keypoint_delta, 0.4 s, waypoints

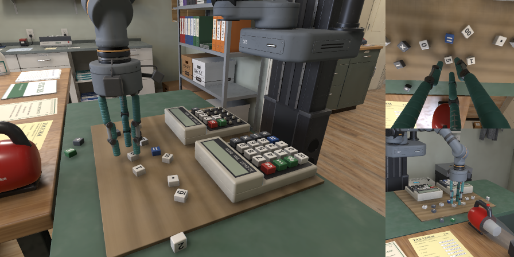R -157 280 490, 0 100 -1, 93 0 -36, 37. Camera 328, 0 43 90, 100 0 0

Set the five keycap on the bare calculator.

R501515501498500498499500499
